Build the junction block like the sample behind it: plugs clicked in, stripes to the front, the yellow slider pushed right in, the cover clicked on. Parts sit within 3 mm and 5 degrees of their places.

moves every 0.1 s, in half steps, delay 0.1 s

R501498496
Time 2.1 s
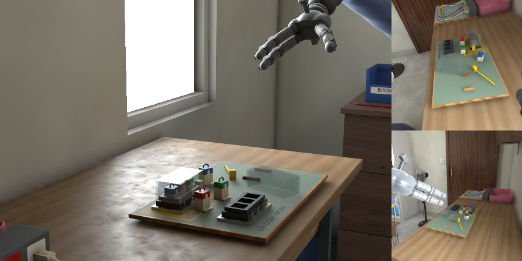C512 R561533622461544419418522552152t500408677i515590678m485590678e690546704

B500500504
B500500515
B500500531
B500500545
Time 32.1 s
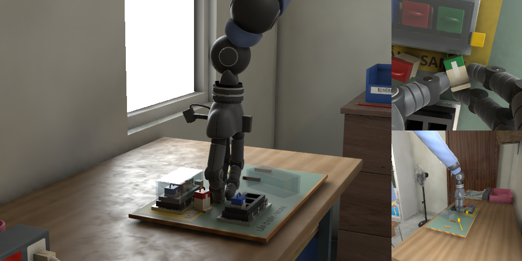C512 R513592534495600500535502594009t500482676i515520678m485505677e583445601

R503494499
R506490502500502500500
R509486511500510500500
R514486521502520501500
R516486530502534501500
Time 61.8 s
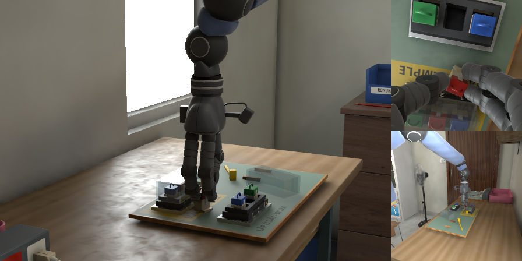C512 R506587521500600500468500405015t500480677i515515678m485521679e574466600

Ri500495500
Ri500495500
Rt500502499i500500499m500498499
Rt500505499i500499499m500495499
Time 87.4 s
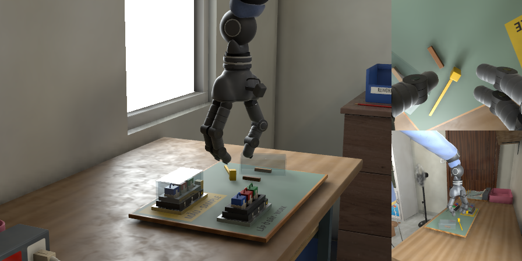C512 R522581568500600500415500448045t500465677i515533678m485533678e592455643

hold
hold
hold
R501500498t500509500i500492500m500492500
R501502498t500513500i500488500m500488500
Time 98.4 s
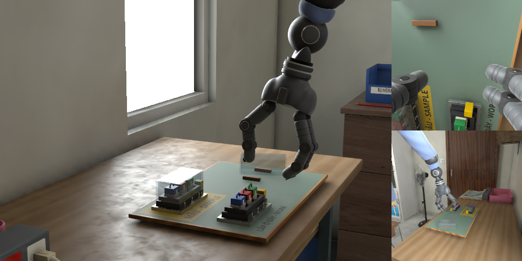C512 R539581549475597497585521452070t500453676i515545678m485546678e597436633

R528496565482560530500e526506558
R528498565480560531500e523510553
R528498563475560532500e520512550
R526498563471556531500e518516548
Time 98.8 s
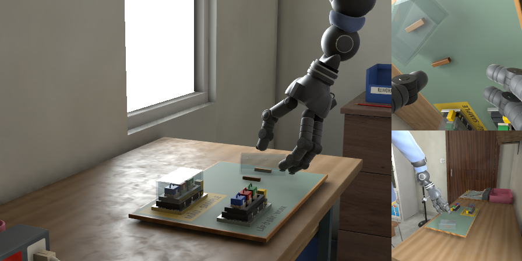C512 R544581565451587501544526414072t500452676i515546678m485546678e603437644

R526498563469552532500
R526498558469550532500
R522498551473544527500e499548544
R517498539478534522500e492552537
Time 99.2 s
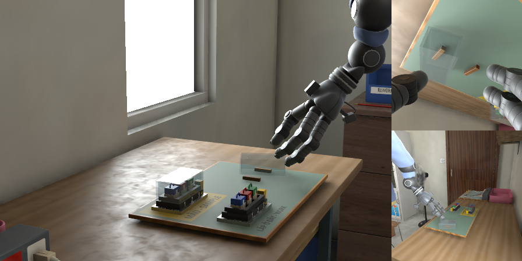C512 R549580578433574505505510401072t500452676i515546678m485546678e607441654

R512500527485524514500e492534518
R508498515493514510500
R503496503498508506500
R503498499
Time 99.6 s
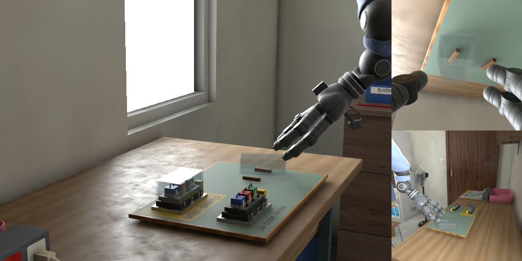C512 R551580584427568508489500401072t500452676i515546678m485546678e605447658

R501498498500500500500
hold
hold
R497502497t500504500i500496500m500496500
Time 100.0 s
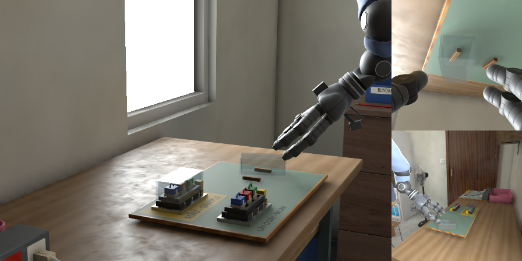C512 R551580584427568508489500401072t500452676i515546678m485546678e605447658

R490508499t500505500i500495500m500495500
R480518502t500505500i500495500m500495500
R472524504t500502500i500498500m500498500
R472526502t500505499i500496499m500496499e495556530
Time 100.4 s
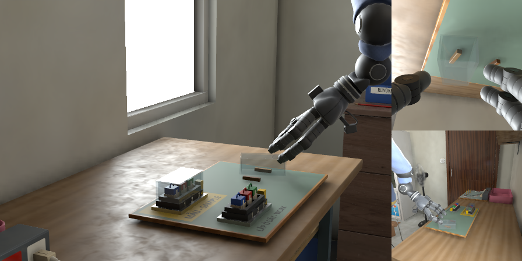C512 R548583584427568508489500401063t500457676i515542678m485542678e605450659

R475524500502500501500t500502500i500499500m500498500e494570540
R477522499t500505500i500496500m500496500e496566539
R479520502500500500500t500499500i500500501m500501500
R484514499t500498500m500501500
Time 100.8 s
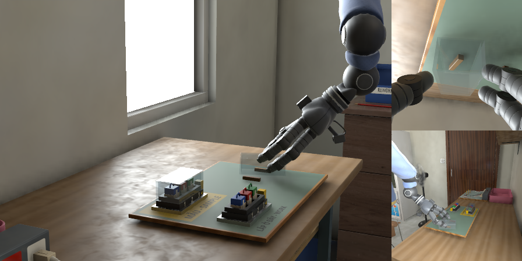C512 R542589585427568509489501401056t500460676i515539678m485539678e603461664

R490508497
hold
R501498498
hold
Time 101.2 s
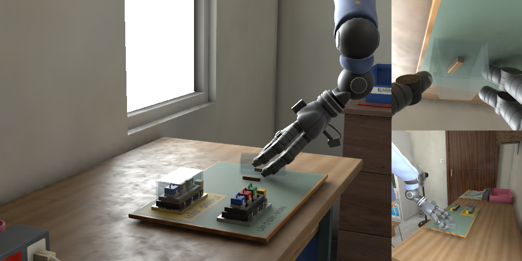C512 R540590585427568509489500401060t500458676i515540678m485540678e603464666

Ri500501499
Rt500504500i500495499m500496500
Rm500495500
Rt500504500i500495500
Rt500504500i500496500m500495500
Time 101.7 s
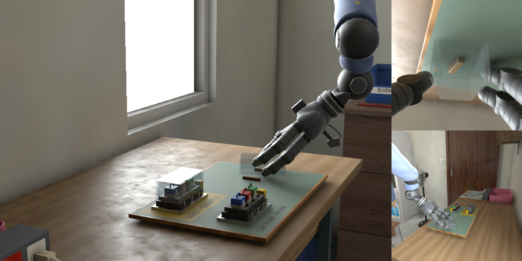C512 R540591586427568508489500401055t500460676i515537678m485538678e603465666

Rt500504500i500496500m500495500
Rt500504500i500496500m500495500
Rt500499500i500496500m500500501
Rt500504499i500498499m500497499
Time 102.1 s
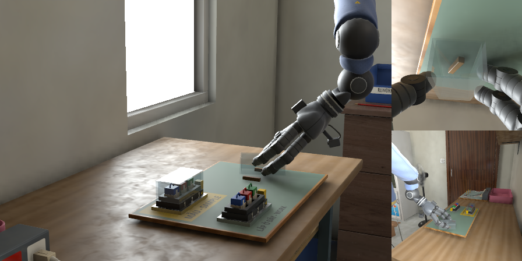C512 R540591586427568509489500401048t500463676i515533678m485534679e603465666

Rt500509498i500495499m500494498
Rt500514497i500492498m500490497
hold
R501490496t500513497i500491498m500490498
R501480496i500490498
R501466496
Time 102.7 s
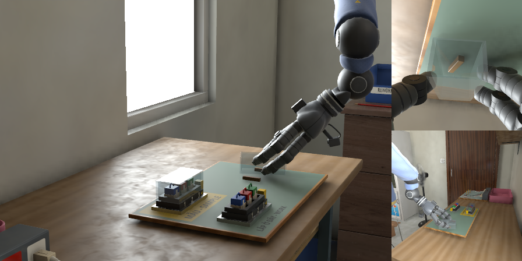C512 R540590585427568508489500401045t500465676i515533678m485533678e603464666

R501452496
R500440487500496500500e529462513
R496436473502488501500e535464522
R492444453503476499500e536488532
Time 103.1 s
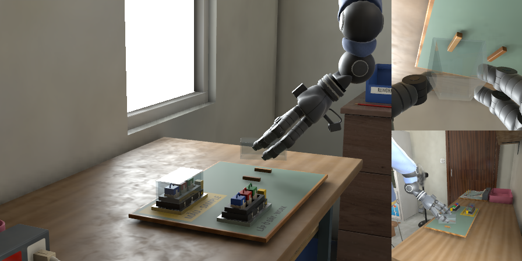C512 R540580584427568507491500400045t500465676i515533678m485533678e606458667

R488458433503466499500e532516546
R482476410503454499500e522544551
R475490393503444499500e513560550
R474496385502438501500e506564542
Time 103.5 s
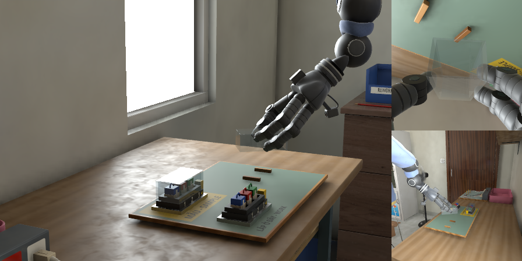C512 R536573569429569490517503402045t500465676i515533678m485533678e611457672

R473498378502434501500e495564528
R473496378502434501500e484562512
R475498381502436501500e474552496
R474498383500438500500e466542481
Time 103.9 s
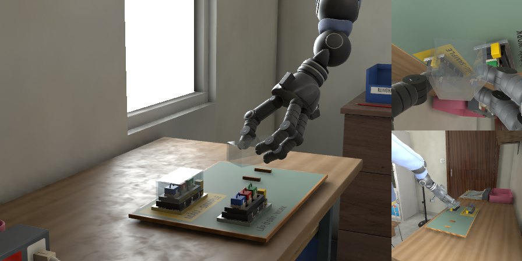C512 R531573544440571462559506419045t500465676i515533678m485533678e608467674

R475502387500440500500e458536466
R478506405499448502500e460532462
R484514424499460502500
R491522449499474502500
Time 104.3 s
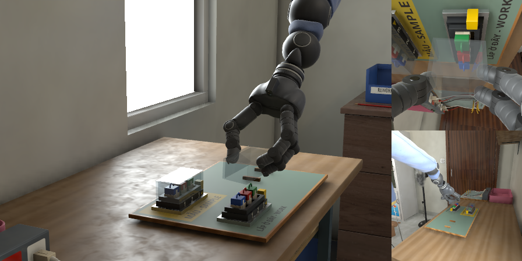C512 R526574522459571443585507448045t500465676i515533678m485533678e600472666

R495528471500484500500
R498526487
R500524494
R501516498499500502500
